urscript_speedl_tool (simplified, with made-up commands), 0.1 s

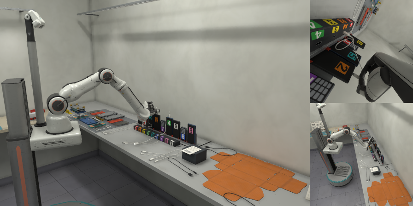R 17 563 2058, 76 8 65, -65 -4 76, 0, tips 23 56 155, 26 74 157, 9 64 89, -15 61 80, -31 59 72. Base. Camera 1538, 0 24 97, 100 1 0

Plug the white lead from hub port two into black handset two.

speedl(in_tool([0.000, 0.000, 0.000, 0.00, 0.00, 0.00]), a=5)
rq_move(255)
set_thumb([0.000, 0.000, 0.000])
set_index([0.000, 0.000, 0.000])
set_middle([0.000, 0.000, 0.000])
set_ring([0.000, 0.000, 0.000])
set_little([0.000, 0.000, 0.000])
set_base([0.000, 0.000, 0.00])
